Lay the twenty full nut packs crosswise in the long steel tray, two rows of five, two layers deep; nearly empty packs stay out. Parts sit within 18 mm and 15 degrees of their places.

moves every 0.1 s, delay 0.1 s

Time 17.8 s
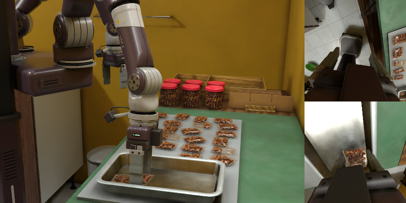C515 R495611456496599487475486404065e475497497 L465592625500600500570500429094e431474622

R498502501499500500504
hold
R499500500
hold
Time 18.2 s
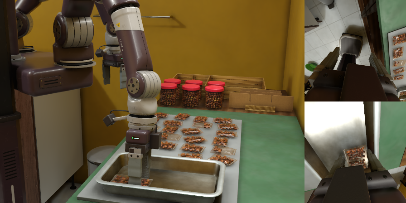C515 R494613457496599486475486404069e475498497 L465592625500600500570500429094e431474622

hold
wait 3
R499487501
R500475501501499500503
R501475503501496500500
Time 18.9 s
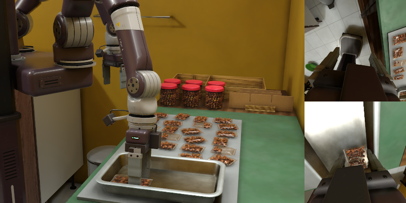C515 R494611456496599486475486404069e474497497 L465592625500600500570500429094e431474622

R504482507502492500500
R513489517504482501500
R520494526506471502500
R526496533507462501500
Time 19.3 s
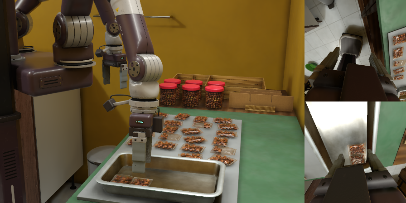C515 R497603460498599489489489401072e474491500 L465592625500600500570500429094e431474622

R528498537508458501500
R529499537507457500500
R529500537505457500500
R528502537503457499500
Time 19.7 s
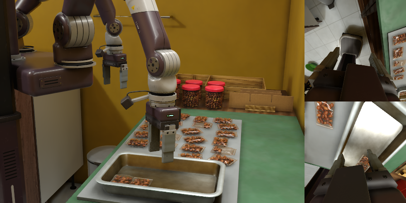C515 R510602476499600498553499415072e483489507 L465592625500600500570500429094e431474622

R528504536502457499500
R527505535501458499500
R526506532501461499500
R521505526501468499500
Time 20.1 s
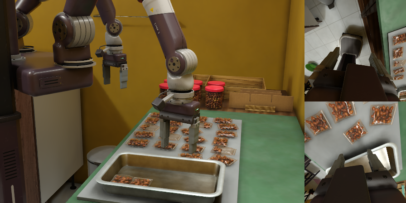C515 R521604490500600500590500455072e488490513 L465592625500600500570500429094e431474622

R516504521500475500500
R509501513500485499500
R503500506500493499500
R500499502
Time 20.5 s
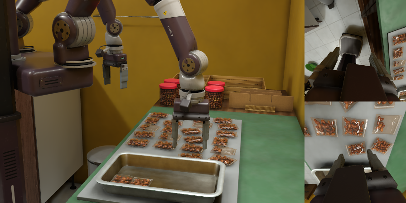C515 R529606499500600499600500491072e493492518 L465592625500600500570500429094e431474622

hold
hold
hold
hold
R500511499
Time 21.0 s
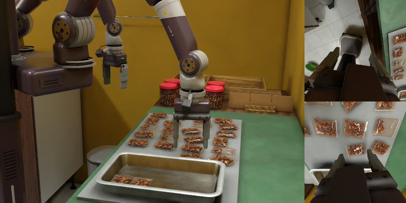C515 R529606499500600500600500493072e493492519 L465592625500600500570500429094e431474622

R501521498501501500500
R501522498
R500516499
R499508500
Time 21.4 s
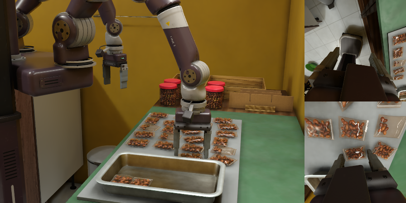C515 R530615498500600501600500492072e496499516 L465592625500600500570500429094e431474622

hold
hold
R499498500499500500485
hold
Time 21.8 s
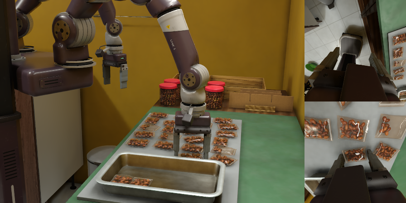C515 R530615498500600500600500492070e497500516 L465592625500600500570500429094e431474622

hold
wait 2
R498499500500500499492
hold
hold
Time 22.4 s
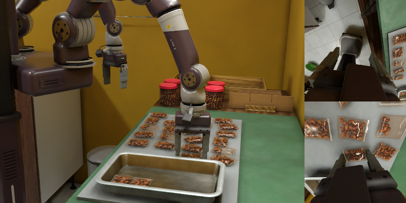C515 R530615498500600500600500492065e497500517 L465592625500600500570500429094e431474622

hold
R499490500501500500490
R499479500500501500500
R498471498500503500500
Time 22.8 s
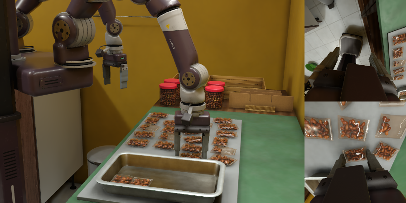C515 R529614498500600500600500492065e496498517 L465592625500600500570500429094e431474622

R495468494500508501500
R491473483500519501500
R486481473500530501500
R483489466500537500500
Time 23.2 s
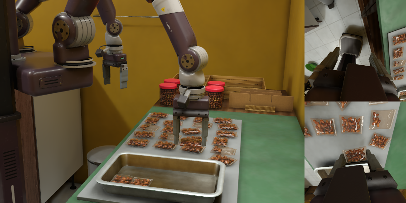C515 R528602495500600500598500478065e491490517 L465592626500600500570500429094e431474622

R481495464500540500500
R480499463499542500500e487507481 Le500499500
R480501462498543501500
R480502462496543501500
